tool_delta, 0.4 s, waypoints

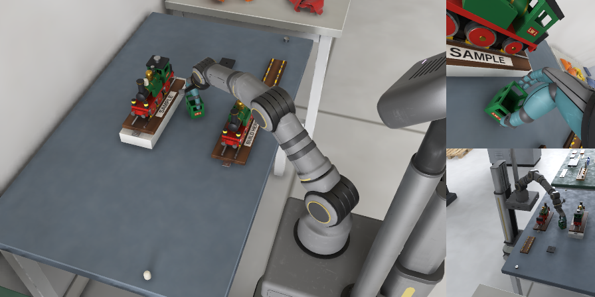R -105 1000 1142, 0 100 -1, -36 1 93, 68, tips 13 -1 105, 20 80 106, 6 80 105. Base. Camera 1061, -1 74 68, 100 1 0

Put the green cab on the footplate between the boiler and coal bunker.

R500500503500500500491t500505500i500496500m500495500 B500500500
